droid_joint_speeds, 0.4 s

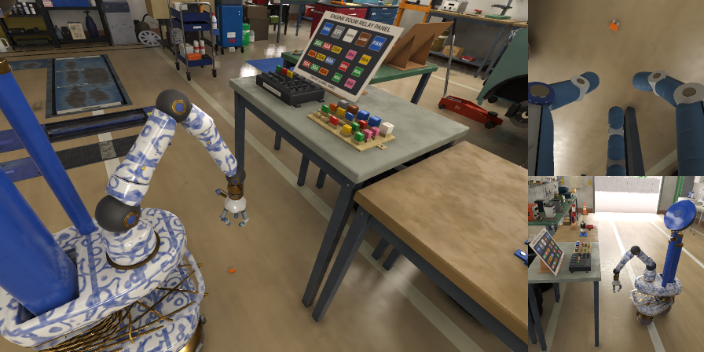R joints -29 41 -28 120 39 29 -23, 443 37 403, -2 0 -100, 100 -9 -2, 41, tips 0 -28 147, 24 14 147, -25 14 147. Torso joints 134. Base. Camera 119 -613 1254, 44 63 -63, 85 -53 7

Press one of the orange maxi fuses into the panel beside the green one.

[0.43, 0.57, 0.50, -0.21, 0.37, -0.47, -0.47, 0.72, 0.000, 0.000, 0.000, 0.000, 0.000, 0.000, 0.000, 0.000, 0.000, 0.002, 0.000, 0.000, 0.000]
